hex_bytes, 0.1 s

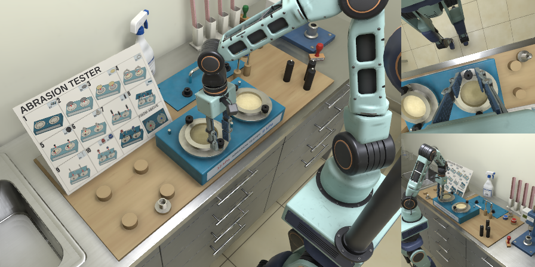R 68 856 703, 12 99 -12, -71 0 -70, 40. Base. Camera 1002, 1 76 65, 100 -1 0

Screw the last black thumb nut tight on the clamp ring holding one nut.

80080080080A738772B58800800800
